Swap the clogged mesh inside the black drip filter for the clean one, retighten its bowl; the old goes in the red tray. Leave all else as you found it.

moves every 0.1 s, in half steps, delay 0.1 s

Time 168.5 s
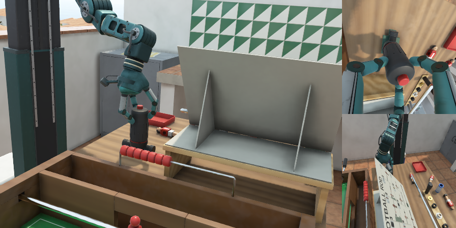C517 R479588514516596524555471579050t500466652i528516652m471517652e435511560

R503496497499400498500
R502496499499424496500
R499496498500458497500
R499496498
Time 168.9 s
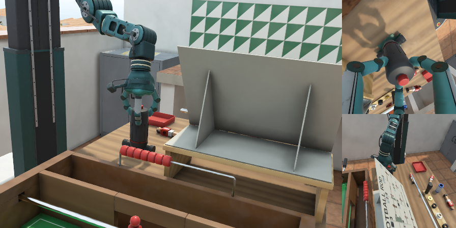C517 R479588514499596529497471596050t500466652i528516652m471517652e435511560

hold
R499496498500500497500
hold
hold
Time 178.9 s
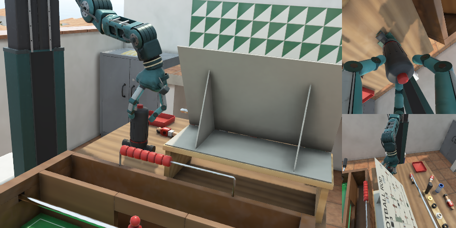C517 R479587514470595503405470509064t500460653i535520653m465520653e435511560

hold
hold
Rt500503500i497498500m503499500
R500500500499498498500t500505500i495497500m504497500
Rt500505500
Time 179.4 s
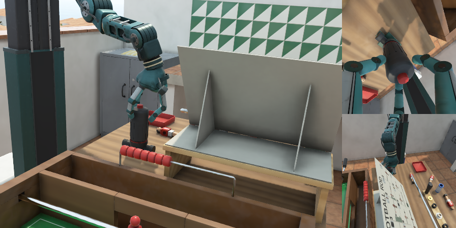C517 R480587514470595504405470511061t500462653i534519653m466520653e436510560

R497502500t500501500i495497500m504497500
Ri495497500m504497500
R497502500500494500500i499500500m504497500
R498500501500472500500t500511497i489494496m510494497
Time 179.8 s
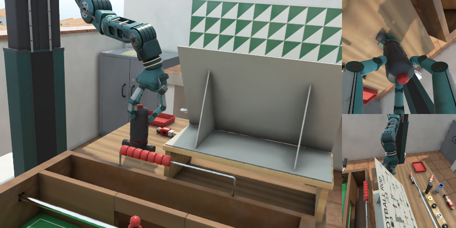C517 R480587514471596503405471510055t500462653i530517653m470517653e435511561

R498500504500446500500t500521493i479487490m521488491
R498500504500416500500t500528489i470482484m529483484
R497500505500392500500i471483485m528483485
R495500507500380500500t500526490
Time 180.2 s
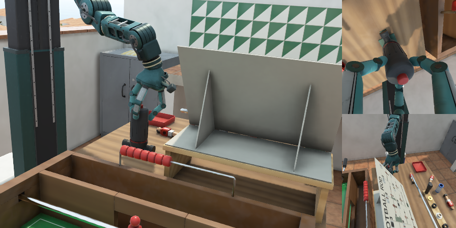C517 R479587514473596490410471467051t500464652i528516652m472516652e435512561

R495498507501376502500i472483485
R494498505500378503500i472483485
R493498503500378503500
R493498503500378503500
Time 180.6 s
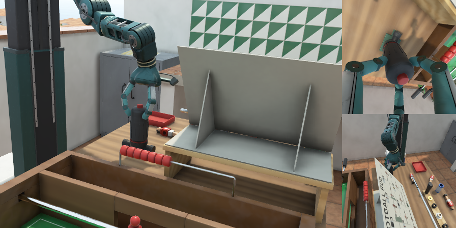C517 R479587514491596472468471410050t500465652i528516652m472516652e434513561

R491498502500378503500
R490498500498378501500
R492498499498378501500
R492498496498378501500
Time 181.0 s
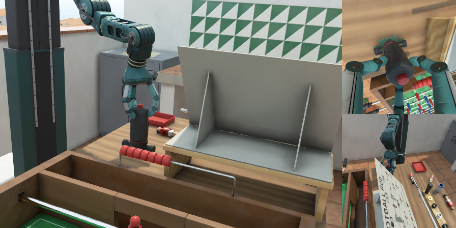C517 R479587514516596476549471418051t500465652i528516652m472516652e434513561

R492498496498376501500
R493498495498376501500i472482485m528483485
R495498494496378501500i472482485m528482485
R496498495497378500500i472482485m528482485
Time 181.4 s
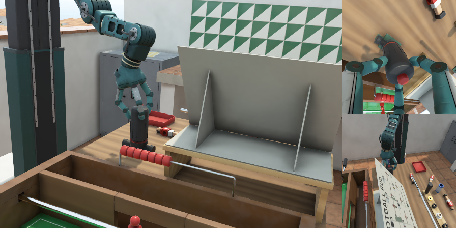C517 R479587514529596497595471486050t500465652i528516652m472516652e435511560

R498498494497376500500t500525491i472482485m528482485
R498498494499376498500i473482485m528482485
R501498494499376498500i473482485m528482485
R501498494499376498500i473482485m528482485
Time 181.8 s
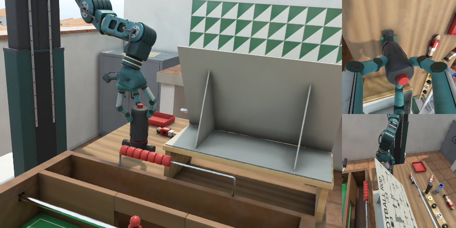C517 R479587514521596521572471563050t500465652i528516652m471517652e435511560

R502498496497380497500i473482485m528482485
R502500496497400497500i473482485m528482485
R500500497499424498500i473482485m528482485
R500500497500456497500i473482485m528482485
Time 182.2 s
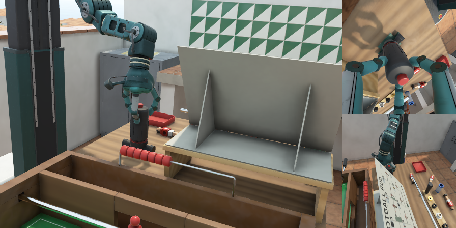C517 R479586514501596529507471596050t500465652i527516652m471517652e435511561

Ri473482486m528481485
Ri473482485m527481485
Ri473482485m527481485
Rt500519494i479486490m521485490
Rt500507499i493495498m508495498
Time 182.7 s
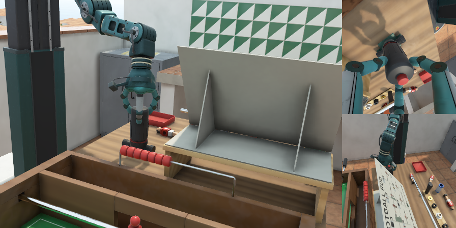C517 R479586514498596529494471596051t500464652i528516652m471517652e435512561

Rt500499500i501500500m499500500
R499500498500502500500t500499500
R499500498500506500500t500498500i501501500m499501500
R499500498500528500500t500498500i502501500m499500500
R499500498502554499500t500496500i503502500m498501500
R497498500499586498500t500498500
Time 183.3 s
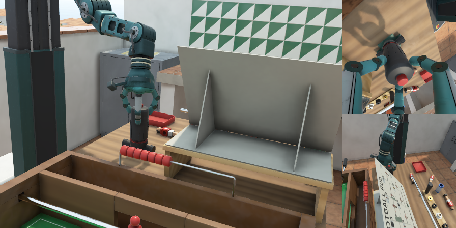C517 R479587514500596529502471596056t500462652i529517652m468519653e435512561

R496498501499608498500t500500499m499500499
R495500504500620500500t500501500i503502500m499501500
R497500503501622502500
R500500503501622502500
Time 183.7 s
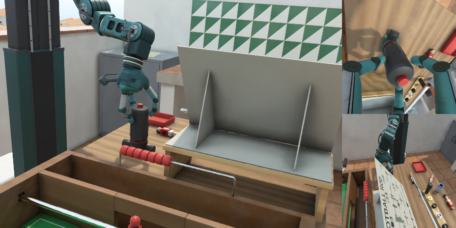C517 R478586514520596522564471571061t500461652i532519652m466520652e434513561

R501500504500622500500
R499500506500622500500t500499500
R499500506500622500500
R501498504500622500500i501500500
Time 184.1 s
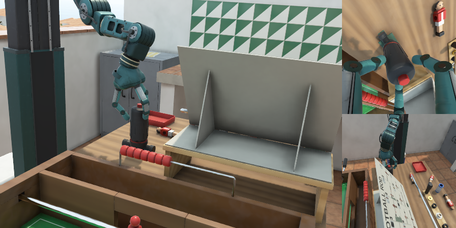C517 R478587514529596499596471496063t500461652i534520652m465520653e434513561

R503500503502624499500
R503500503502624499500
R504500502503622500500
R504500502503622500500
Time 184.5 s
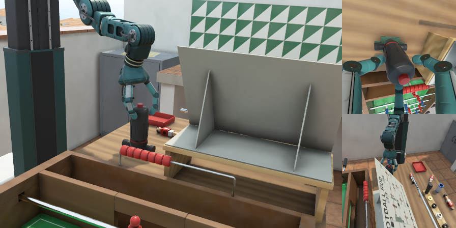C517 R479586515518595476557470424064t500460652i535520652m465520653e434513562

R504498499500622500500
R504500499500622500500
R504500499500622500500
R503500497500622500500
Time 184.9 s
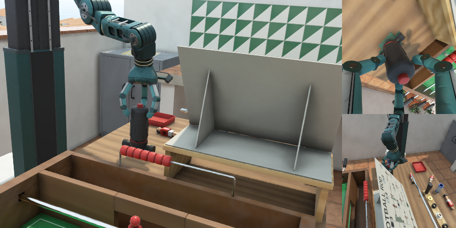C517 R479586515493596472478471407064t500460652i535520652m465520653e435512561

R502500496499622498500
R501500494499622498500
R501500494499620498500
R502500496499600498500
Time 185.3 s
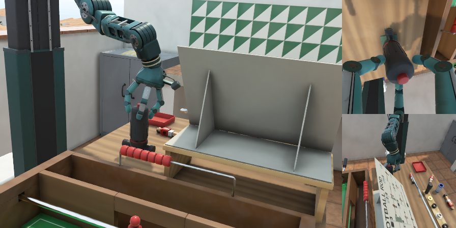C517 R479586514474596487414470458064t500460652i535520652m465520653e435512561

R503500497499576498500
R502500499500542500500
R500500500500516500500
hold
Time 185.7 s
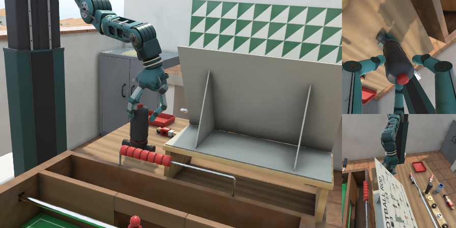C517 R480586514471596503405471510064t500460652i535520652m465520653e435511561

hold
Rt500502500i498499500m503498500
R498500501500498500500t500508500i496498500m505497500
Rt500510500
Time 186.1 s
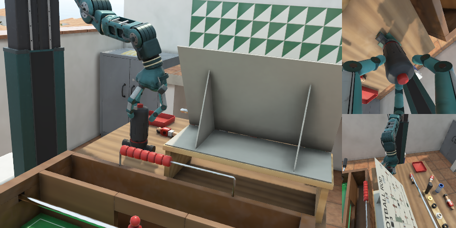C517 R479586514471596503405471511062t500461652i534520652m467519653e435512561

Rt500505500i496498500m505497500
R498500501500498500500t500498500i496498500m505497500
R497500500501494502500t500505499i495497499m505497499
R497500503501474502500t500516495i484491494m516491493
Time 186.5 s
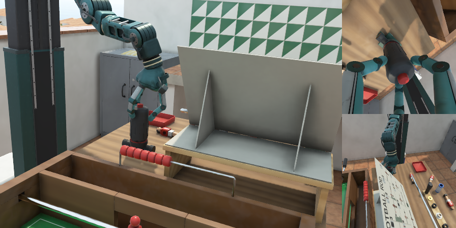C517 R480586514471596502405471510055t500463653i531518653m471517653e435512561

R500500503500446500500t500526491i474485488m525485487
R498500504500414500500t500528489i471483485m529483484
R497498505500392500500m528484485
R495498504500380500500
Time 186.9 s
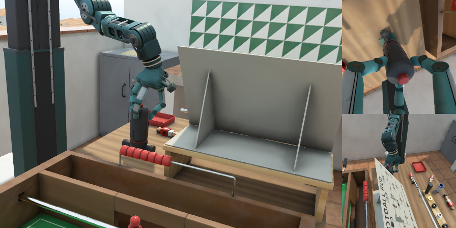C517 R479586514473596490410471467050t500466652i530517652m473516652e435512561

R495498504501378502500t500526490i472483486m527484486
R493498503500376503500i472483486m527484486
R494498502498376501500
R494498502498378501500i472482486m527484486
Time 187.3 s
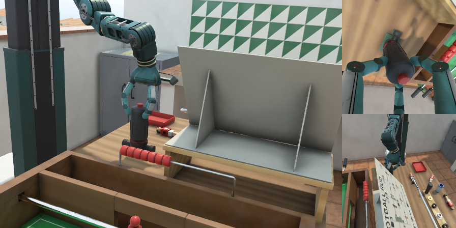C517 R479586514491596472469471410050t500466652i530517652m473516652e434513561

R493498501500378503500i472482485m527484486
R493498501500378503500i472482485m527484486
R494498499498378501500i472482485m527484486
R493498498498378501500i472482485m527484486
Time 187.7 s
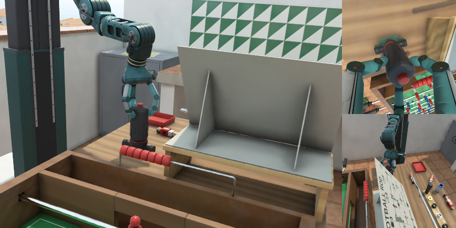C517 R479586514516596476549471418050t500466652i530517652m473516652e434513561

R493498498498378501500i472482485m527484486
R495498497498376501500i472482485m527483486
R495498497497376500500i472481485m527483486
R497498497497376500500i472481485m527483486
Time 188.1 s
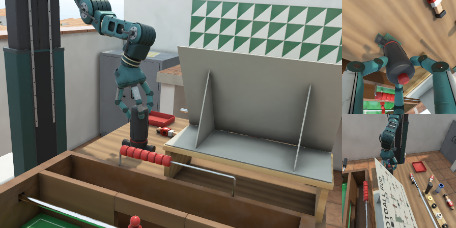C517 R479586514529596497595471486050t500466652i530517652m473516652e434512561

R497498497499376498500i472481485m527483486
R497498497499376498500i472481486m527483486
R500498497499376498500i472481485m527483485
R500498497499378498500i472481485m527483485
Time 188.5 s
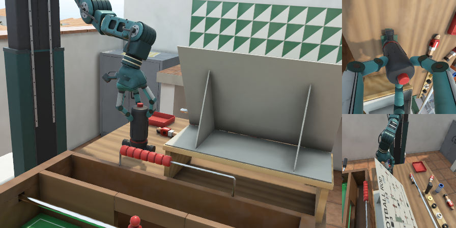C517 R479586514521596520571471564050t500466652i529517652m472516652e435511560

R500498497499380498500i473481485m527483485
R502498499500398497500i473481485m526483486
R503496500499424498500i473481485m526483487
R503494500499458498500i473481485m526483487
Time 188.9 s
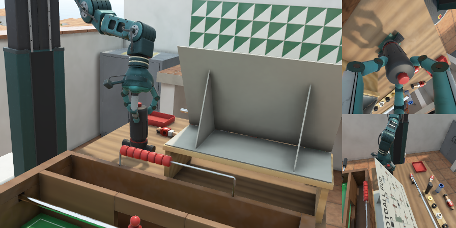C517 R479586513501596530506470595050t500466652i529517652m473516651e435511560

R504494502i473481485m526483487
R503494500500496497500i473481486m526483487
Ri473481486m526483487
Ri473480486m526483487
